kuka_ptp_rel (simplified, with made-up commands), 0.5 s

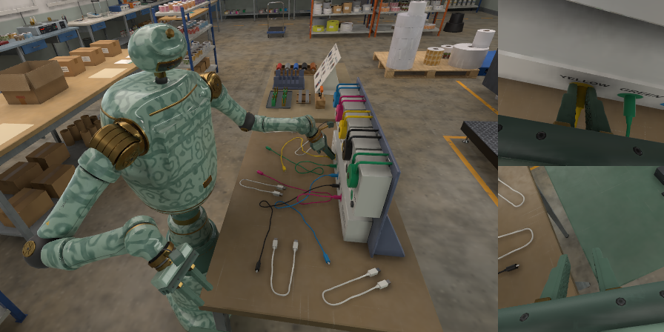R joints -28 48 26 139 64 -81 46, 366 -397 1023, 67 0 -74, 1 -100 1, 32. L joints 15 38 -3 93 45 -74 41, 535 461 925, 62 17 -76, 24 -97 -1, 13. Torso joints 409. Base. Camera 653 -684 1674, -35 73 -58, 92 40 -5

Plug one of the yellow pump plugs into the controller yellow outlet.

R: PTP_REL {A1 -0.38, A2 -0.20, A3 0.42, A4 0.20, A5 0.07, A6 0.09, A7 -0.21}
L: PTP_REL {A1 -2.05, A2 0.24, A3 0.76, A4 1.53, A5 -1.69, A6 3.05, A7 -0.43}
L: GRIP(0.3)
SET_base({forward -0.2, left -0.1, turn_left 0.05})
